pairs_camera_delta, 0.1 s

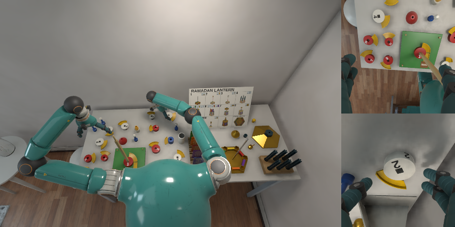R -18 -2 1297, 43 45 78, -19 -80 56, 80, tips 0 -50 145, 12 47 146, -12 46 146. L -387 99 906, 1 57 82, 100 -6 2, 126, tips 0 75 145, 12 -74 147, -12 -74 147. Base. Camera 1112, -1 -57 -82

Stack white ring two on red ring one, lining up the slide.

R: position x=+0 y=+10 z=+15 rotation rx=+0.1 ry=-0.1 rz=+0.0 grip=-7 thumb thumb_x=+0 thumb_y=+4 thumb_z=+0 index index_x=+0 index_y=-5 index_z=+0 middle middle_x=+0 middle_y=-5 middle_z=+0 | L: position x=+0 y=+0 z=+0 | base forward=+0 left=+0 turn_left=+0.0
